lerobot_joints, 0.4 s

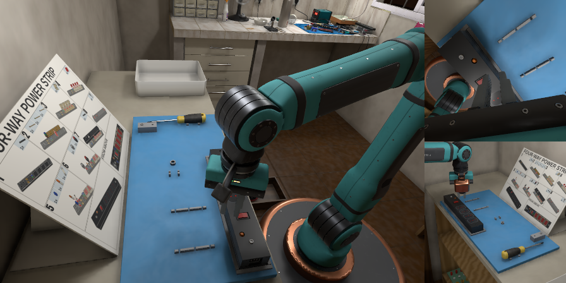R joints -20 -12 113 0 79 126, 497 162 83, -1 0 -100, 96 -27 -1, 17. Camera 601 490 514, -12 -78 -61, -99 9 9
{"j1.pos": -20.2, "j2.pos": -12.2, "j3.pos": 113.4, "j4.pos": 0.4, "j5.pos": 79.0, "j6.pos": 125.7, "grip.pos": 15}

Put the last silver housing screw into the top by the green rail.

{"j1.pos": -9.1, "j2.pos": -9.5, "j3.pos": 111.1, "j4.pos": 0.0, "j5.pos": 78.2, "j6.pos": 69.7, "grip.pos": 15}
